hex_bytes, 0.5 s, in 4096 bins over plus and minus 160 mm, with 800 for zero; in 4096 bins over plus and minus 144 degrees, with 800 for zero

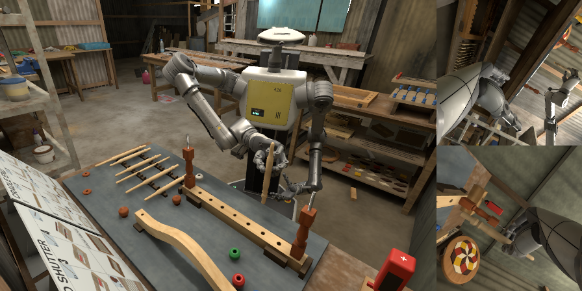R 152 386 550, -23 0 -97, 97 0 -23, 13, tips 16 35 134, 26 64 136, 7 65 135, -11 47 60. L 336 760 951, -63 -77 -10, 50 -50 70, 104, tips 9 10 133, 25 -112 135, 6 -113 135, -11 -113 131. Base. Camera 1395, 1 49 87, 100 -2 0

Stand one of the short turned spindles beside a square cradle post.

B03A8BA8C7D6800800FF18008008008008008008008008008008008008048007FC800800800000800800800800800800800800800800800800800800800
